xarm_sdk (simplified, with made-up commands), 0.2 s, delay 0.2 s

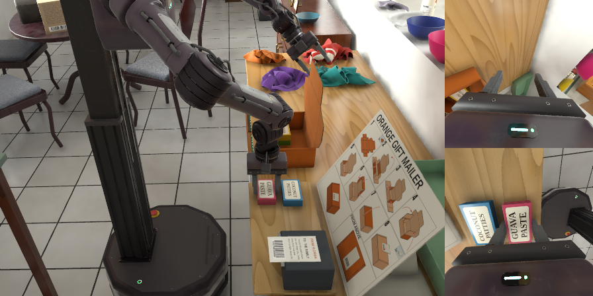R 394 -249 769, 0 0 -100, -100 2 0, 51. L 619 225 946, 61 -41 -68, 74 0 67, 70. Base. Camera 309 -1169 1560, -3 82 -57, 100 1 -4
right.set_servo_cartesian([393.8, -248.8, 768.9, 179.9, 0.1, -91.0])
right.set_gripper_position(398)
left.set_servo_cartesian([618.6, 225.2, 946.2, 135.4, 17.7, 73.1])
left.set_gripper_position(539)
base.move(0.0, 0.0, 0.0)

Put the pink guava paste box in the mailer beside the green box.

right.set_servo_cartesian([393.2, -247.4, 779.7, 180.1, 0.1, -91.0])
right.set_gripper_position(334)
left.set_servo_cartesian([619.4, 224.8, 945.8, 135.4, 17.7, 73.1])
